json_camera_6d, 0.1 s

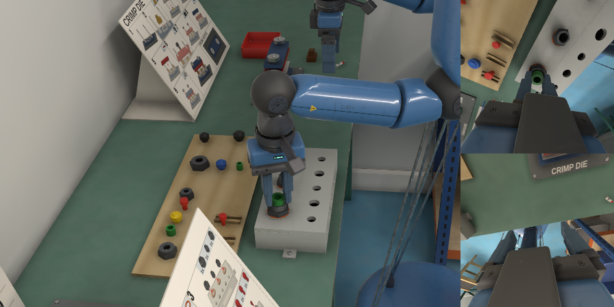R 235 -224 1609, 8 83 55, 21 -56 80, 94. L 87 77 1268, 7 79 61, 99 -15 8, 25. Base. Camera 857, -8 -83 -55
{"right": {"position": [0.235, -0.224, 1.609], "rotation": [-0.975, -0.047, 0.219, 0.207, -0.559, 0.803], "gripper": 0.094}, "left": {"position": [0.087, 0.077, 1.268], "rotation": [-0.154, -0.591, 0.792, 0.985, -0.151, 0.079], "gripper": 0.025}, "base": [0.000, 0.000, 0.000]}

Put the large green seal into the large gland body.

{"right": {"position": [0.235, -0.224, 1.609], "rotation": [-0.975, -0.047, 0.219, 0.207, -0.559, 0.803], "gripper": 0.094}, "left": {"position": [0.087, 0.079, 1.271], "rotation": [-0.149, -0.540, 0.828, 0.985, -0.151, 0.079], "gripper": 0.000}, "base": [0.000, 0.000, 0.000]}
